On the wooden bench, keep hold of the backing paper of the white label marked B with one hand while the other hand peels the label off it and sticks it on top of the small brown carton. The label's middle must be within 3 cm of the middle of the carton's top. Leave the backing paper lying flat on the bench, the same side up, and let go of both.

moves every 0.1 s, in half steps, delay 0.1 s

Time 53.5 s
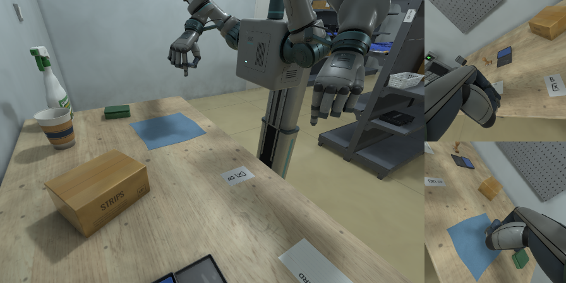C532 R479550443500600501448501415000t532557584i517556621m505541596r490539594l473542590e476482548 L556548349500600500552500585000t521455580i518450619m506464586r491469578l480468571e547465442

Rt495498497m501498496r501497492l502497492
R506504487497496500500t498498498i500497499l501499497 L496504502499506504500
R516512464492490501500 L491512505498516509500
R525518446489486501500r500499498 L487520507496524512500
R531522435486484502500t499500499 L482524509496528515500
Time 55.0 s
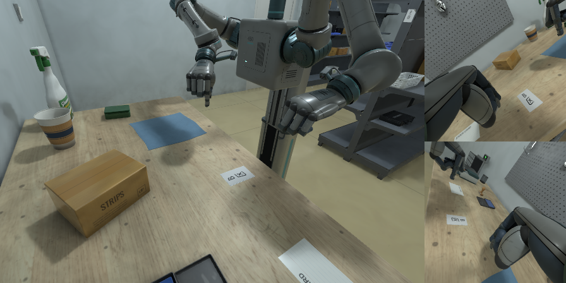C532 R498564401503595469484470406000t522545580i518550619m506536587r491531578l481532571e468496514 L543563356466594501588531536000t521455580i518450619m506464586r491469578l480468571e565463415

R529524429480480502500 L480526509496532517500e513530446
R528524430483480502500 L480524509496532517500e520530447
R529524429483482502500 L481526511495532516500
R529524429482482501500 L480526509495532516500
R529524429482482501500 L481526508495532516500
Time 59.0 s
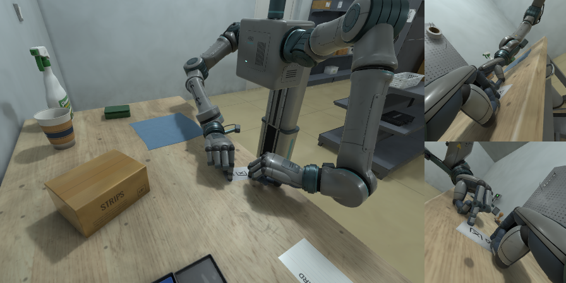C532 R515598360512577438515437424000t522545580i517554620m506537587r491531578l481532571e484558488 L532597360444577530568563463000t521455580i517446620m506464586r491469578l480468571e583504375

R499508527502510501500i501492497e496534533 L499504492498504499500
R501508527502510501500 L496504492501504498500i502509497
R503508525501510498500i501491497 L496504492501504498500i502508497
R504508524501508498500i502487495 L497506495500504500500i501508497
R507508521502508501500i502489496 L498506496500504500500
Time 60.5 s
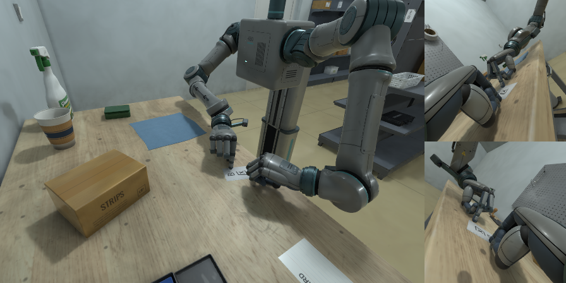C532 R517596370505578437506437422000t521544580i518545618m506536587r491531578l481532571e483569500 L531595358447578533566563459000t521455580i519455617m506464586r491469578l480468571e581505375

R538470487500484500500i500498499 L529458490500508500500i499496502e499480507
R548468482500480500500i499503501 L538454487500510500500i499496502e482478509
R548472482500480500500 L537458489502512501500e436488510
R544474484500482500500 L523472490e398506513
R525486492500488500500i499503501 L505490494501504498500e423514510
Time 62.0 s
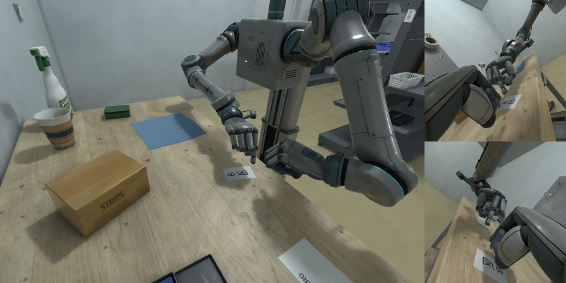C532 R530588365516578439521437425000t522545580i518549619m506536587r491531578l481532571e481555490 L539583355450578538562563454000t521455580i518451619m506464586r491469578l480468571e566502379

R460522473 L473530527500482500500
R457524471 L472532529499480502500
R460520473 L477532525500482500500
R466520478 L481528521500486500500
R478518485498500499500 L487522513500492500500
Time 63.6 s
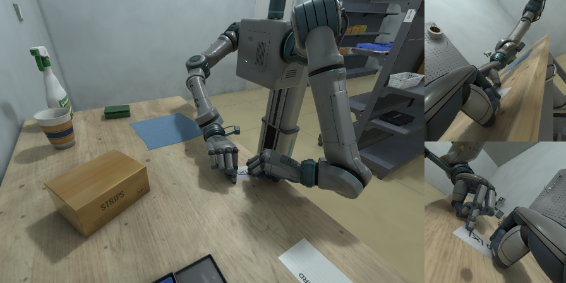C532 R517597356517578439520437425000t522545580i518551620m506536587r491531578l481532571e486554484 L531596363443578527570563466000t521455580i518449620m506464586r491469578l480468571e556506381

R489508517507508501500 L500502487
R487506523503510500500i501496499 L500504487498502496500
R489506527502510501500 L500504487500504497500i500503499
R495506529502510501500e490538535 L499504489
R497506529503512500500i501494498 L496504489500502500500i501503499
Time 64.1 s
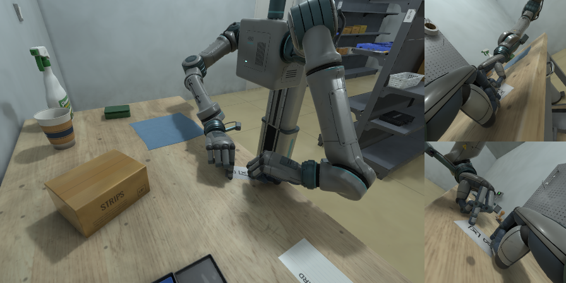C532 R515598362511580441515440422000t522545580i517553620m506536587r491531578l481532571e482556489 L531596360447580527572560464000t521455580i517449620m506464586r491469578l480468571e554506381

R499508530503512500500 L495504491500502500500i501503499
R503508528500510500500i501493498 L493504492500504500500
R506508528500510500500i500494498 L492504494i500504499
R507506523502510501500 L493504497500502500500
R507506521502508501500i501492497 L493504499
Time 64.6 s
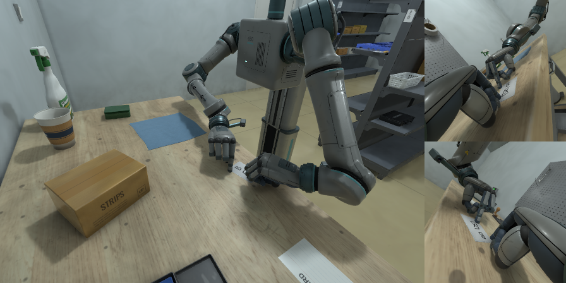C532 R516598369506580440507440420000t522545580i517554620m506536587r491531578l481532571e481565498 L530596358447580528571560462000t521455580i518450619m506464586r491469578l480468571e555507381

R504506511i501491497
R502508504
hold
Ri502490496
R500508503
R505510509503504500500i502489496 L497504500500502500500
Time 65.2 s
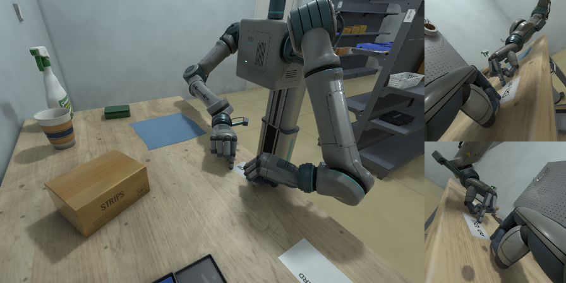C532 R517597371504580440506440420000t522545580i517552620m506536587r491531578l481532571e482568500 L529596358447580528570560462000t521455580i518451619m506464586r491469578l480468571e554508381

R510510516503506500500i501491497 L493504502
R517510521501508498500 L491504505500504500500e484504507
R521510522501510498500i502490496 L489504507e484504507
R524512522503510500500e522532515 L490504510500504497500i500501500e491500505
R528512520502510501500 L490504512e491496505
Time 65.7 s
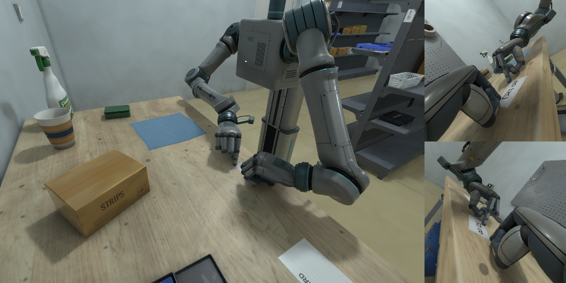C532 R521597376501580440500440420000t522545580i518550619m506536587r491531578l481532571e483572503 L527596359447580529570560460000t521455580i518451619m506464586r491469578l480468571e552508382

R533512519502512501500 L492504514500504500500
R535512518503512500500 L493504515i500501500
R536512513503510500500 L496504517500502500500
R535512510501510498500i501490496 L499504517500502500500
R532512508503508500500 L500504516500504500500i500501500
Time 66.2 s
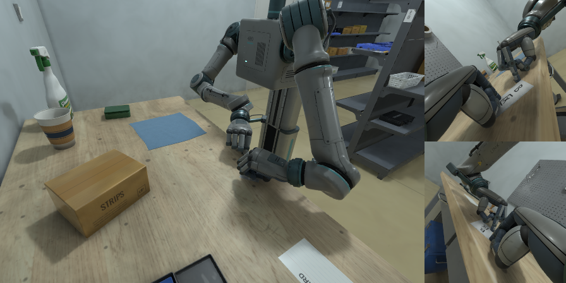C532 R529597380494580440493440421000t522545580i518549619m506536587r491531578l481532571e489578505 L526596364448580530569560459000t521455580i518451619m506464586r491469578l480468571e551506383

R527512504503506500500i501491496e524516496 L502504514
R517514501503504500500 L501504508i500501500
Ri501493497 L500504503
R503514500 Li500501500
hold
R503512500i501494497 Li499500500
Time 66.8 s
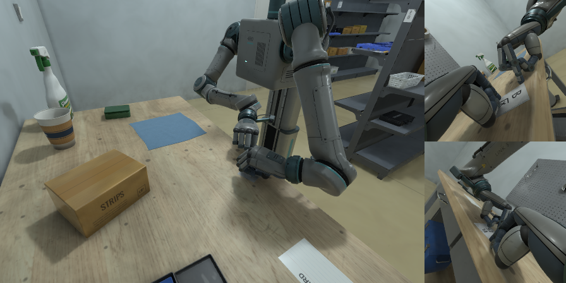C532 R533597381492580440489440421000t522545580i518548619m506536587r491531578l481532571e493581504 L526596366449580531568560458000t521455580i518451619m506464586r491469578l480468571e550505384

R503506497 L501498498i499500500
R501496496501498498500i501494498 L501492498i499500500
R496486489500492500500 L504486498i499500500
R488480480497484500500 L508480496502498501500i500499500
R483478471497476500500i499500500 L518472494502496501500i500499500
R479478462497472500500i500502501 L526468490502494501500i500501500
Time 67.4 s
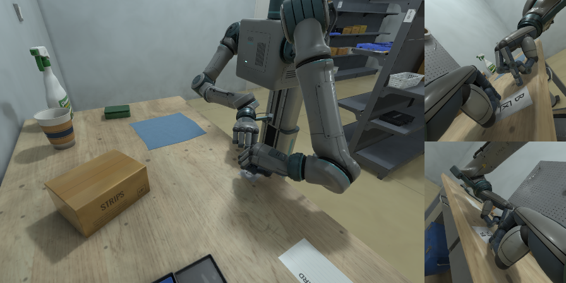C532 R532594378496580440494440420000t521544580i518546618m506536587r491531578l481532571e490578502 L527593366448580531568560458000t521455580i518450619m506464586r491469578l480468571e551503384

R477476458497468500500e465448477 L534462486502492504500i500501500
R479476460496468499500i500503501e466440472 L538462484502490504500
R482478462496472499500e470432471 L535466485503490503500
R482482468497476497500 L530470488503492503500
R489490481498486499500 L518484494
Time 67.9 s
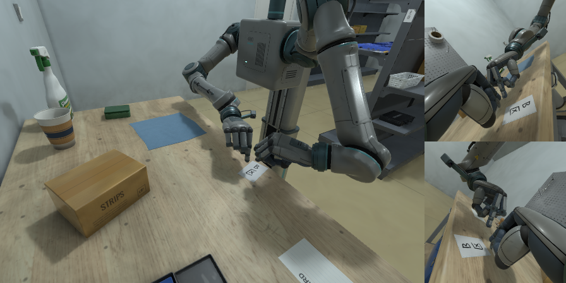C532 R527589368512578439516438423000t522545580i518549619m506536587r491531578l481532571e481562495 L535583362444578528570562465000t521455580i518450619m506464586r491469578l480468571e559495384

hold
hold
hold
Lt503483509i502492502
R500500500 Lt503484510
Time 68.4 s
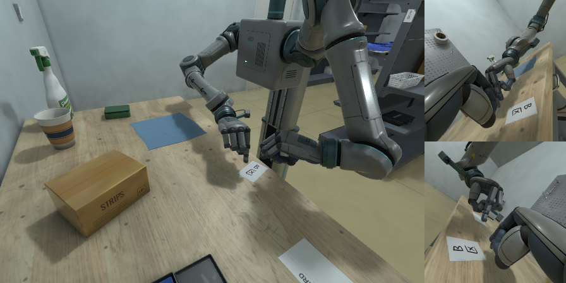C532 R525587366516578439520437425000t522545580i518550619m506536587r491531578l481532571e479556492 L537581361443578527570563466000t521455580i518450619m506464586r491469578l480468571e561494384

Lt503487511i503492502
Lt501496515i502492501
Lt500499515i501492501
Lt500501513i500492500
Lt500502510i500492500
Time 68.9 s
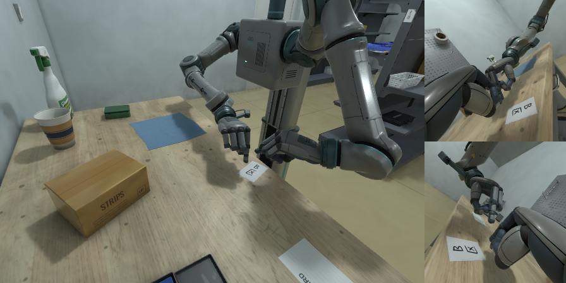C532 R525587366516578439520437425000t522545580i518550619m506536587r491531578l481532571e479556492 L537581361443578527570563466000t524444601i521429624m506464587r491469578l480468571e561494384

Lt500502508
Lt499502506
Lt499502505
Lt499503506
Lt499504506
Lt499504505
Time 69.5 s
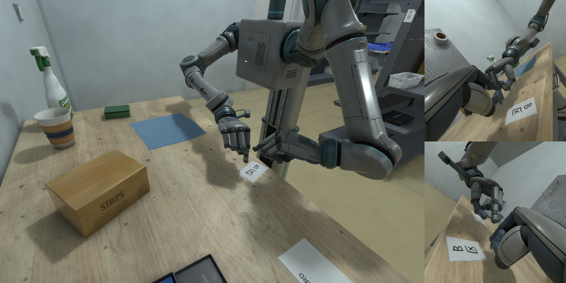C532 R525587366516578439520437425000t522545580i518550619m506536587r491531578l481532571e479556492 L537581361443578527570563466000t522451618i521422624m506464586r491469578l480468571e561494384

hold
hold
L501498498
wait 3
R501508498 L506502505504498501500
R500516497 L512504510507494503500
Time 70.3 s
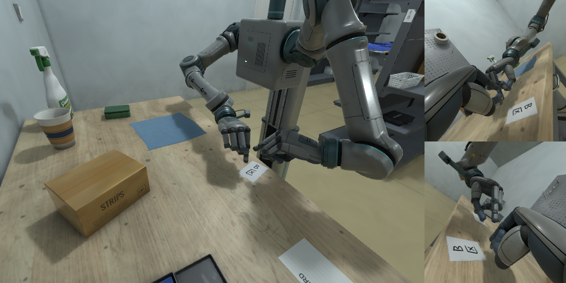C532 R525588366516578439520437425000t522545580i518550619m506536587r491531578l481532571e479556492 L538581361443577527570563467000t522451618i521422624m506464586r491469578l480468571e561494384

R501520496 L517506514510492503500
R501522496 L519506515510492503500
R501522496 L519504515510492503500
R500520497 L519504515513492503500
R500516497 L519506515513492503500
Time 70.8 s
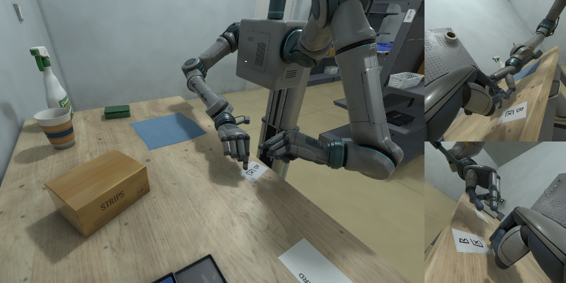C532 R525593365516578439520437425000t522545580i518550619m506536587r491531578l481532571e481559492 L542582365439573530570568478000t522451618i521422624m506464586r491469578l480468571e566494382

R500514497 L519506515512492504500
R501510498 L520504516512492504500
R500508500 L520504516513492503500e516508493
R500506500 L520506516513492503500e513510493
R500506500 L519506515512492504500
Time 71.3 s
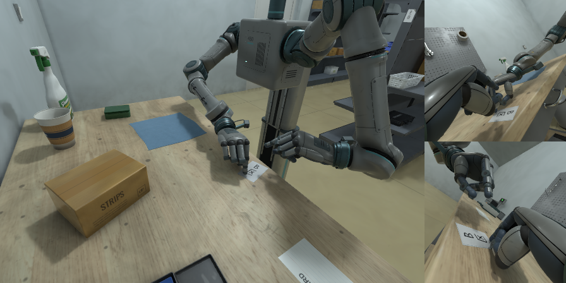C532 R525596364516578439520437425000t522545580i518550619m506536587r491531578l481532571e483561491 L547583370434567534569572492000t522451618i521422624m506464586r491469578l480468571e571496380

R500506500 L519506515510492503500
R500506500 L519504515510492503500e531504494
R500506500 L517504514510492503500e535502495
L514504511509494502500e531502497
L508504506
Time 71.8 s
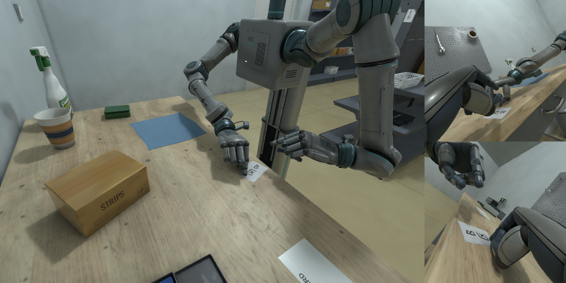C532 R526597364517578439520437425000t522545580i518551620m506536587r491531578l481532571e484562492 L552584374429561535567574505000t522451618i521422624m506464586r491469578l480468571e578498378

Ri499499499 L502502501503500500500
Ri499498499
hold
R500504500i499501501
R503504503 L501502498
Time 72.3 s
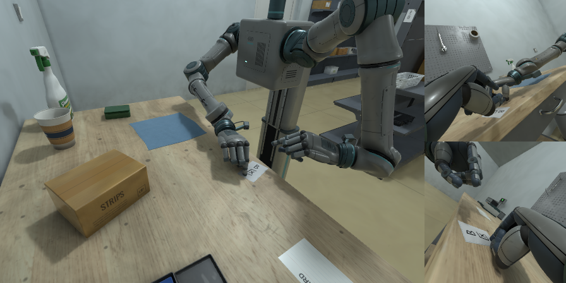C532 R526597364517578439520437425000t522545580i518551619m506536587r491531578l481532571e484562492 L553585374429561535567574507000t522451618i521422624m506464586r491469578l480468571e580498378

R507504503i499500500 L501506498
R511502506i500497499 L500508500
R513502506i500495498 L500508500
R512502507 L500510500
R512502507i500496499 L500510500
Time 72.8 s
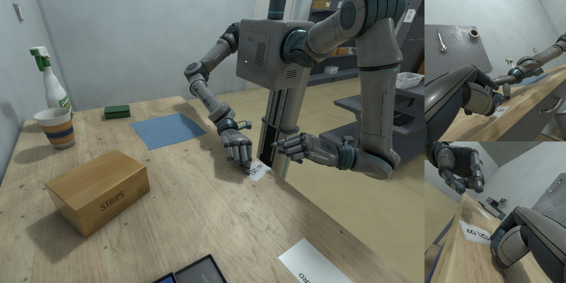C532 R528597366517578439520437425000t522545580i517551620m506536587r491531578l481532571e484563492 L553586374429561535567574506000t522451618i521422624m506464586r491469578l480468571e581499377

R512504507i501494498 L500510497
R514504508 L500510497
R514504508i501495498 L500508500
R512504507 L500508500
R511506506 L500508500
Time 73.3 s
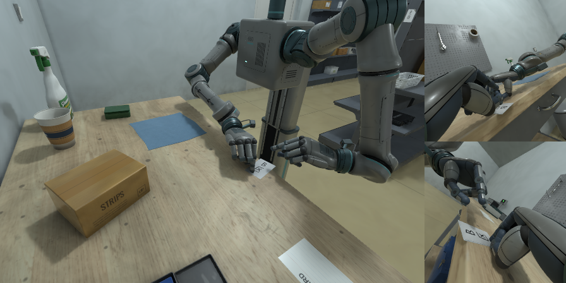C532 R532597368517577439520437425000t522545580i518548619m506536587r491531578l481532571e485566494 L553589374429561535567574506000t522451618i521422624m506464586r491469578l480468571e581501376

R508506506i500496498 L500508500
Ri500496499
R502506501i500497499
hold
Ri500499499
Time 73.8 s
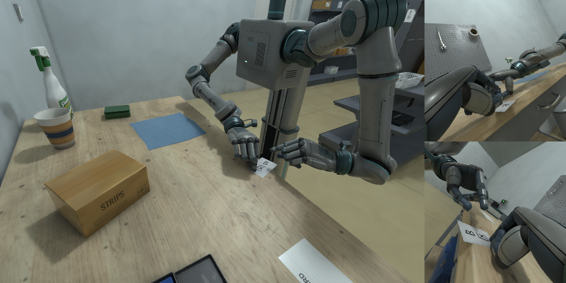C532 R533597369517577439520437425000t522545580i518548619m506536587r491531578l481532571e485567495 L553590374429561535567574506000t522451618i521422624m506464586r491469578l480468571e582502376

Ri500499499 Li500498500
Ri500499499 L501508498
Ri500500499 L503516500
L506520499
L506522499
L503518500
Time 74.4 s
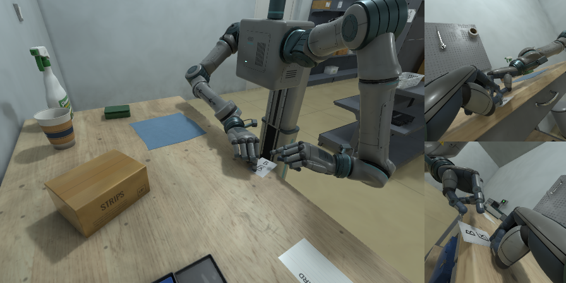C532 R533597369517577439520437425000t522545580i518549619m506536587r491531578l481532571e485567495 L554593375429561535567574506000t522451618i521420624m506464586r491469578l480468571e583505375

Ri500500499 L501514498
L500512500
Ri500501500 L500510500
L501508498
L501508498
